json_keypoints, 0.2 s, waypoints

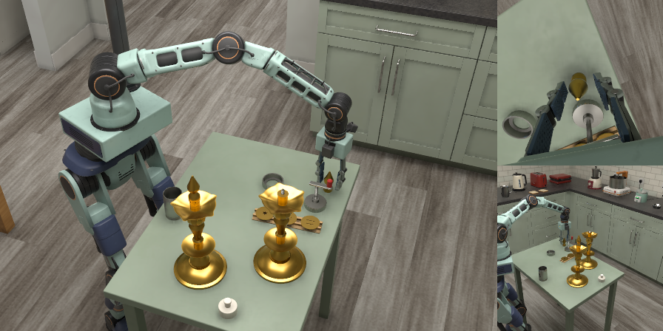R 572 385 846, -1 0 -100, 99 17 -1, 52. Base. Camera 1345 -840 2132, -51 56 -65, 74 67 -1
{"arm": {"points": [573.3, 384.7, 965.5, 536.9, 378.9, 845.8, 607.7, 391.2, 845.2]}, "base": [0.0, 0.0, 0.000]}

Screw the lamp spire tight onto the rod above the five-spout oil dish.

{"arm": {"points": [573.3, 384.7, 965.7, 559.9, 383.0, 845.8, 584.8, 387.3, 845.6]}, "base": [-0.2, 0.2, 0.000]}
